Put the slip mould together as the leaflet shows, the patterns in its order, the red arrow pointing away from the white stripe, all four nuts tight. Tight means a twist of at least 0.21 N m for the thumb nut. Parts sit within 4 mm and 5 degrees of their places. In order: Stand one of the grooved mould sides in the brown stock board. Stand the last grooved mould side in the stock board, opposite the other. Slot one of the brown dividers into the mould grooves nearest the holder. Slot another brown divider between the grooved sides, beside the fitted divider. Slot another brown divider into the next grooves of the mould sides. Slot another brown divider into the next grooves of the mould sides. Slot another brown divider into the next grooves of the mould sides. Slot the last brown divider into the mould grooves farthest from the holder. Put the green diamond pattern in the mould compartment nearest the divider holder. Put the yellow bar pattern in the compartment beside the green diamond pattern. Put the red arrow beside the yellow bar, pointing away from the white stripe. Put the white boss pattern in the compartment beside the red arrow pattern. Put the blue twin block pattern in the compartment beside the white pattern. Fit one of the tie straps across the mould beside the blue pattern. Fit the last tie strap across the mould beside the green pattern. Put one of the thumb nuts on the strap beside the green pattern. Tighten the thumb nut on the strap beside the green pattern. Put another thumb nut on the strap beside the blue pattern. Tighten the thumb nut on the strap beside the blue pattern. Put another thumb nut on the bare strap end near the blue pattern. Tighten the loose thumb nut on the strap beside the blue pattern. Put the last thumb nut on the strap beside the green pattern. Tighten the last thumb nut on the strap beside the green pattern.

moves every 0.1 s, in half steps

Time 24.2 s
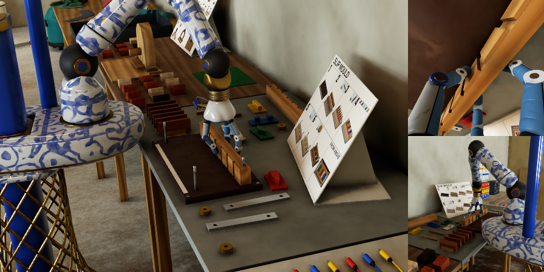C522 R502682683500600500596500528063t500482649i540529647m459529647e462564728

R510500504t500497498i506503500m494503500
Rt500487497i511503500m489503500
Rt500479496i511502499m490502499
Rt500474496i506500499m494500499
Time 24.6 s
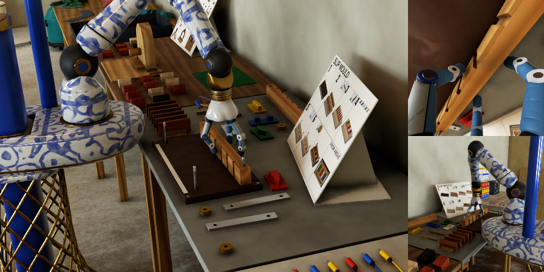C522 R503682684500600500596500528086t500467646i550532647m449532647e462565728

R500496500t500486500i501498500m499498500
R500476500t500496501i498497500m501497500e490492509
R503454505t500502502i497497500m503497500e477482514
R513432522t500502501i496497500m504497500e464472520
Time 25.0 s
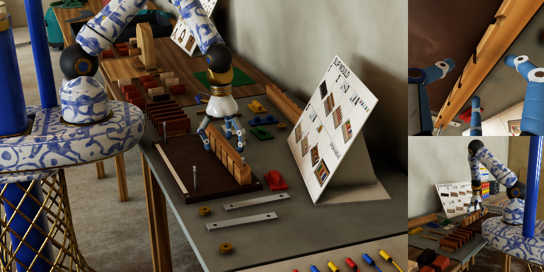C522 R503678684500600500596499528094t500454646i551529647m449530647e460563730

R527424545500502498500i496498500m504498500e461472528
R545446572503502496500i496498500m504498500e471488538
R557478595503502496500i496498500m504498500e489508545
R565496608503502494500i496497500m504498500e498518548
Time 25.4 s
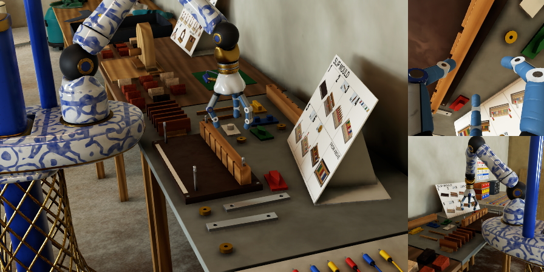C522 R510667695502600501596497527087t500455647i547527646m453527647e454560737

R565500610503502494500i496497500m504497500
R565502608503502494500i496497500m504497500
R565504606503502494500i496498500m504497500
R565504608503500492500i496498500m504498500
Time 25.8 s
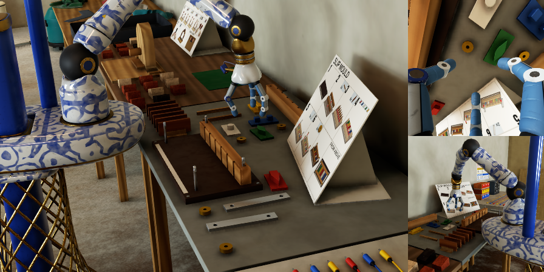C522 R526667721506600503597494525079t500455647i541524647m458524647e455566746

R563502608503500492500e508538540
R563502610503502492500e512544538
R567502610505502493500e515548533
R567502608505502493500
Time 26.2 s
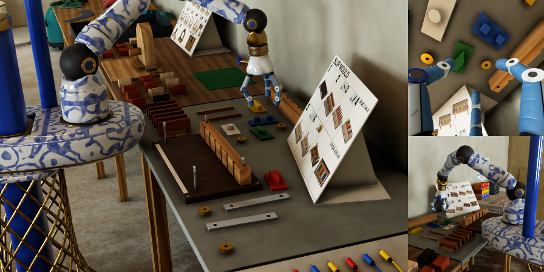C522 R539667744510599504597489524075t500455647i539523647m460523647e458575754

R565502608503502492500
R565504608503502492500
R567504608506502491500
R563502600
